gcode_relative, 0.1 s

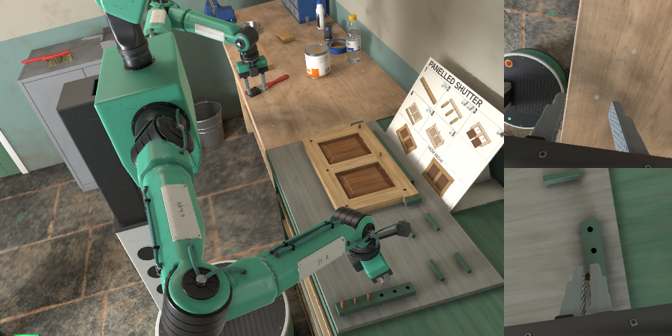R 485 -485 985, 34 0 -94, 1 -100 0, 6. L 375 421 1028, 1 0 -100, 100 1 1, 50. Base. Camera 216 -1058 1870, 4 77 -64, 96 -19 -18

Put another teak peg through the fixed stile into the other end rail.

T1 G91 G1 X11.0 Y16.2 Z1.8 A0.0 B0.0 C0.0 S0.0
